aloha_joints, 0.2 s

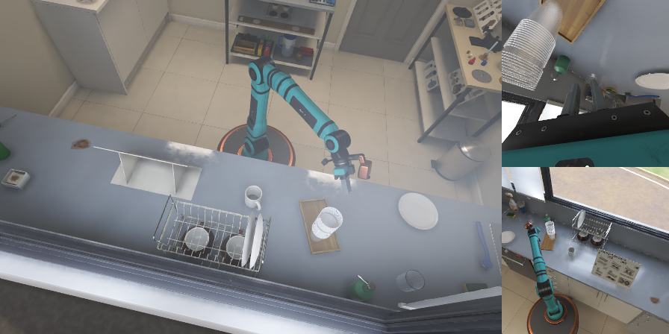R joints -49 -7 98 -9 42 -23, 527 498 226, 56 48 -67, -82 36 -43, 20. Base. Camera 1196 179 1329, -51 -9 -86, -27 96 6
[-0.854, -0.131, 1.707, -0.163, 0.739, -0.405, 0.18, 0.000, 0.000, 0.000]

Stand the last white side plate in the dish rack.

[-1.003, -0.099, 1.752, -0.375, 0.664, -0.334, 0.18, 0.000, 0.000, 0.000]
